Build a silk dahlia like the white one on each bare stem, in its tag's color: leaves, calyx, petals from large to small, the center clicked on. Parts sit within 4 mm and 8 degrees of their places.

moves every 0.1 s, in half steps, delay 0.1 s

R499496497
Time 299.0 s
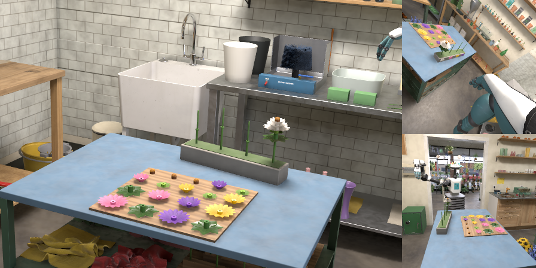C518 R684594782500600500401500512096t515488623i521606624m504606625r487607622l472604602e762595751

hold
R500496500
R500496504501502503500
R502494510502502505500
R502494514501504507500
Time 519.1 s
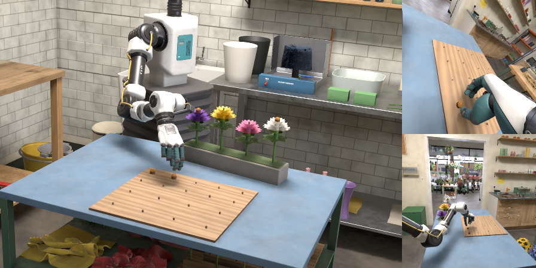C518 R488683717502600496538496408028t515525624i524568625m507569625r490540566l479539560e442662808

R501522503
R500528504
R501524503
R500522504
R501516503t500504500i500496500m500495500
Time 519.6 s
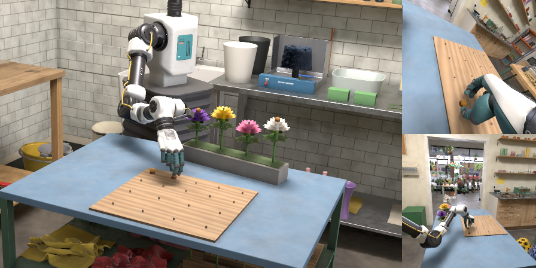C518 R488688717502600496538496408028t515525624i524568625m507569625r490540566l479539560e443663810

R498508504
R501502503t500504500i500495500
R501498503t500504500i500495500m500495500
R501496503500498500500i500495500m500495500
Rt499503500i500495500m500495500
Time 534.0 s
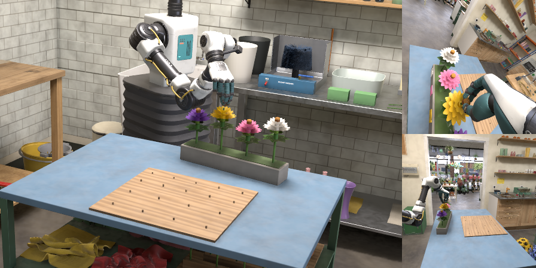C518 R529636758502600496538496407008t514534624i524557625m506557625r490544556l478542551e498651824

R500504504
R500508504
R500508504
R501508503
R501504503
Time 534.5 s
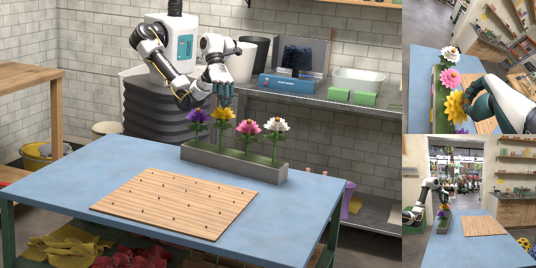C518 R529638758502600496538496408008t514534624i524557625m506557625r490544556l478542551e497652825

R501502503
hold
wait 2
R500500504
R498502504500498500500t502514496i498494498m500491496
Rt501505499i499498499m500497499
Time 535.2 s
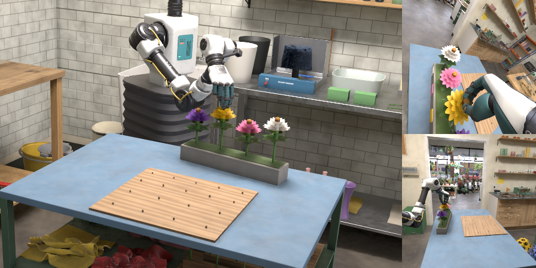C518 R529639758502600496538496408008t514534624i524557625m506557625r490544556l478542551e497653825

R498498504500498500500t500499500i500501500m500501500
R500496504t500497500i500503500m500503500
Rt500495500i500505500m500505500
Rt500493500i500508500m500508500r500498503l500498504
Rt501496500r500499503l500499503
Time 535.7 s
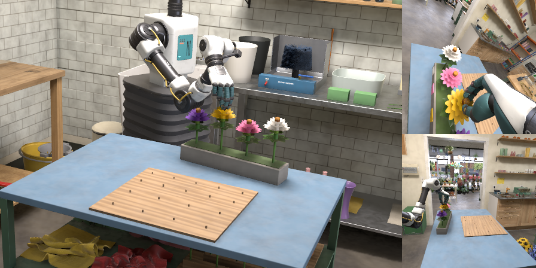C518 R529640758502600496539496408015t514531624i524560625m506561625r490544556l478542551e496654825

Rt501499500i500504500m500504500r500499505l501498506
Ri500501500r500499503
Rt501499501r500497504l500500503
R499500502r500498504l500500502
Rr500499504l500500502
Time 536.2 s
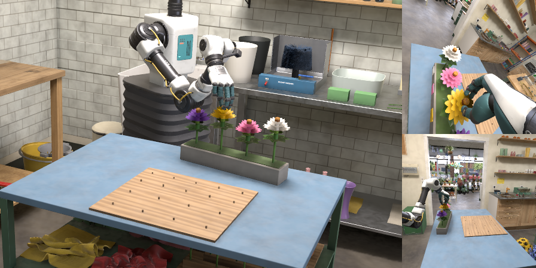C518 R529640758502600496539496408023t515528624i524566625m506567625r490541562l479539557e497654825

Rr500500502l501499502
Rt500497501r500501502
hold
hold
R501486503t500496500m501501500
R501472503
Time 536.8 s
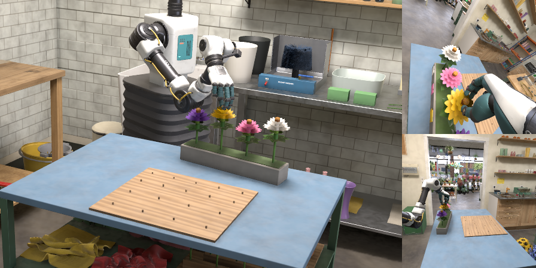C518 R528640758502600496539496408022t515529625i524566625m506566625r490540566l479539559e496654825

R501464503
R498466504t500501500m500499500
R498478504
hold
hold
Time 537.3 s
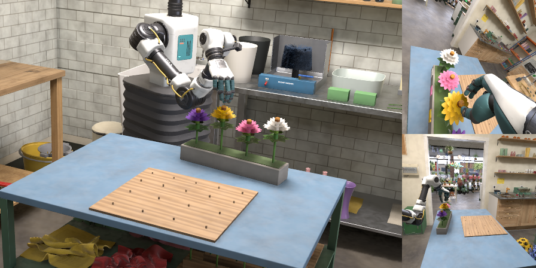C518 R528634758502600496539496408025t515526625i524566625m507567625r490540566l479539559e498650823

R500496504
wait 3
R501496503
hold
hold
R500496504
hold
hold
Rt504502500i500505501m500501500
Rt528515497i502523501m500512503r500499504l500500501
Rt547534485i503553491m500545502r498509534l500500514
Rt546551468i502563478m498564493r493551554l492521540
